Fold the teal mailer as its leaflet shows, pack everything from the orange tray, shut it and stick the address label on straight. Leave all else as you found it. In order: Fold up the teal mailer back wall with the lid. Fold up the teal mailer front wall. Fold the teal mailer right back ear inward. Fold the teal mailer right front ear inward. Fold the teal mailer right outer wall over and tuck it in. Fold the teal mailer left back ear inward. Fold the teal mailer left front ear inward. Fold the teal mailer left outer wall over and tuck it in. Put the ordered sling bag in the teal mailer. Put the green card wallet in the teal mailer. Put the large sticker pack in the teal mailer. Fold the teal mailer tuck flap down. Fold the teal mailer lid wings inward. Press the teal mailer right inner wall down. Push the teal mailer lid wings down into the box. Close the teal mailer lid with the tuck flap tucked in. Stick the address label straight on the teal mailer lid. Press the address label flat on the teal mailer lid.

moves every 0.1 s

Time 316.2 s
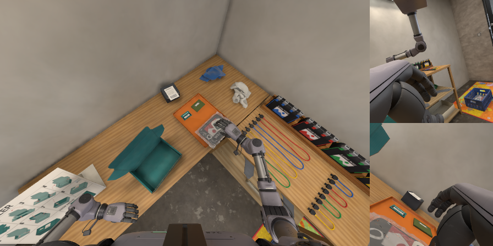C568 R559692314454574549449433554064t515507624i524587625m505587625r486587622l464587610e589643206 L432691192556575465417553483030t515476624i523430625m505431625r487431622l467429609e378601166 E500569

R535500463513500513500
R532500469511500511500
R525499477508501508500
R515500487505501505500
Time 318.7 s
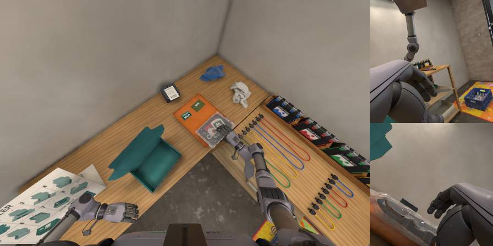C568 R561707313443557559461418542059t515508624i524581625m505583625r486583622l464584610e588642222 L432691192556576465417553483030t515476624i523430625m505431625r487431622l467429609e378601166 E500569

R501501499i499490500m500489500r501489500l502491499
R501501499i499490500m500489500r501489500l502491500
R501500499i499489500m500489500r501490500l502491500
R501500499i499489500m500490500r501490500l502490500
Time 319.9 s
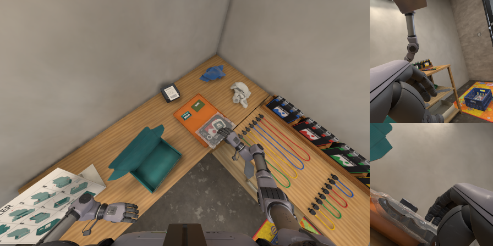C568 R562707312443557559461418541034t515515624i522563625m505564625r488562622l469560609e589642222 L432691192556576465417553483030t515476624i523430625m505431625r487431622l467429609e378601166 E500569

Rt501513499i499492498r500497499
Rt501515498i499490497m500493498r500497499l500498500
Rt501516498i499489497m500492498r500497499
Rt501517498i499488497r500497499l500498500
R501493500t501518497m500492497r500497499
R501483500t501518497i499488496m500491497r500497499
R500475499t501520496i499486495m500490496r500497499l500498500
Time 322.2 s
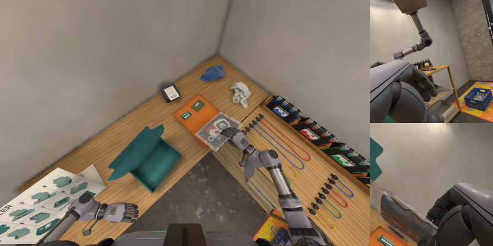C568 R557674298445560558458420543025t515519624i522559626m505559625r488558621l470554609e606632189 L432691192556575465417553483030t515476624i523430625m505431625r487431622l467429609e378601166 E500569

R479493451498500497500
R480493451498499497500
R480493451498499497500m500491496l499500500
R480494453498500498500
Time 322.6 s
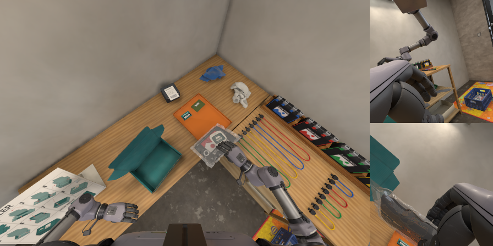C568 R548671277448565556454424546025t515519624i522559626m505559625r488558621l470554609e611622173 L432691192556575465417553483030t515476624i523430625m505431625r487431622l467429609e378601166 E500569

R481494455498500498500
R485495464498499498500
R489496475
R494498487
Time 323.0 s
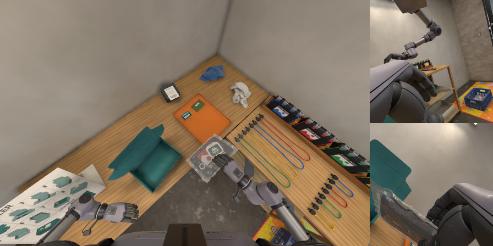C568 R541669261450568554452427547025t515519624i522559626m505559626r488558621l470554609e611614163 L432691192556575465417553483030t515476624i523430625m505431625r487431622l467429609e378601166 E500569

R498500496500500500500
hold
hold
B500501500
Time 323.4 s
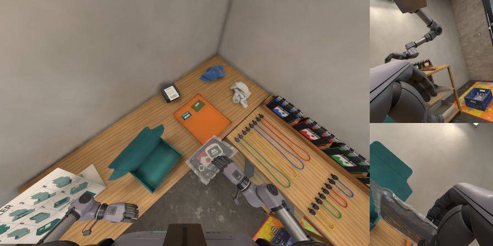C568 R541669260450568554452427548025t515519624i522559626m505559626r488558621l470554609e611614162 L432691192556576465417553483030t515476624i523430625m505431625r487431622l467429609e378601166 E500569

B498507502
Rt501525494r500499500 B496518506
B493531510
R497500500500500500500 B490542513
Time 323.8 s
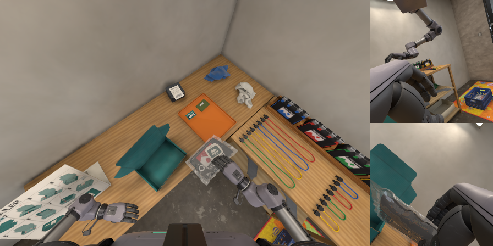C569 R531674261451568554451427548025t515519624i521559626m505559626r488558621l470555609e602619163 L422697193556575465417553483030t515476624i523430625m505431625r487431622l467429609e370607169 E500569

B488551516
R498500499 B487557518
B486561520
B486561520
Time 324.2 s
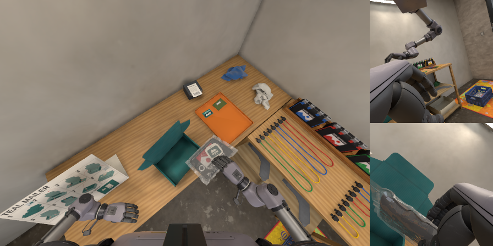C568 R537670262450568554451427547025t515519624i521559626m505559626r488558621l470555609e611615164 L429693193556576466417553482030t515476624i523430625m505431625r487431622l467429609e378603168 E500569

B486559519
B488553516
B490545514
B492533511
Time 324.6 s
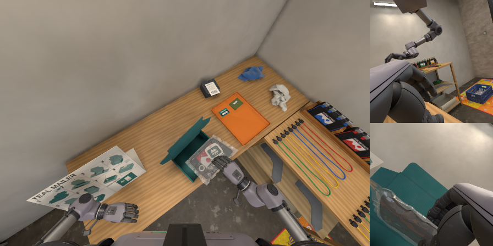C569 R537672260450568554451427547025t515519624i522559626m505559626r488558621l470555609e610617162 L429694191556576466417553483030t515476624i523430625m505431625r487431622l467429609e377604166 E500569

B495521507
B498509503
hold
hold
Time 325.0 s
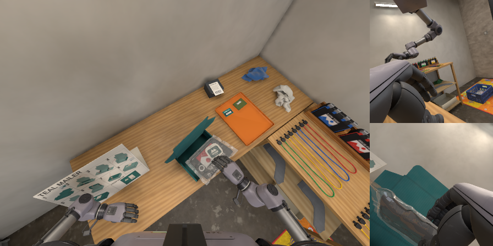C569 R540673259451568554451427548025t515519624i522559626m505559626r488558621l470555609e609618160 L431695192556575465417553484030t515476624i523430625m505431625r487431622l467429609e377605166 E500569

hold
hold
hold
hold
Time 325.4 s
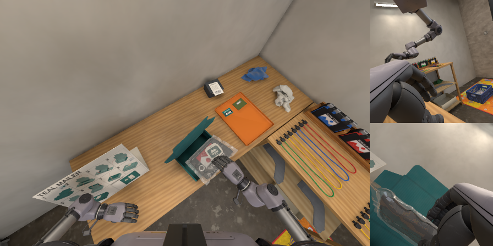C569 R540673259451568554451427548025t515519624i522559626m505559626r488558621l470555609e609618161 L431695191556576465417553484030t515476624i523430625m505431625r487431622l467429609e377605166 E500569

R498506500
R496512500
R495515500
R496513500
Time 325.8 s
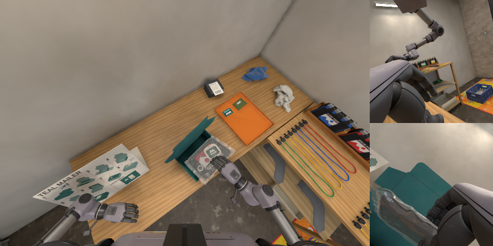C569 R539677259451568554452427548025t515519624i521559626m505559626r488558621l470555609e602622158 L431695191555576465417553484030t515476624i523430625m505431625r487431622l467429609e377605166 E500569

R498508500
hold
hold
hold
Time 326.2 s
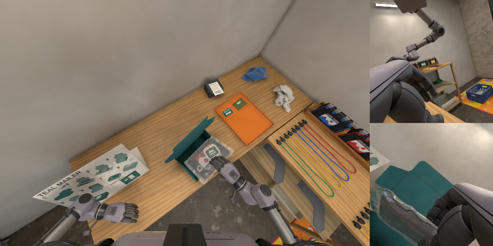C569 R538679259451568554452427548025t515519624i521559626m505559626r488558621l470555609e599624157 L431695191556576465417553484030t515476624i523430625m505431625r487431622l467429609e377605166 E500569

hold
hold
R501499500
hold
hold
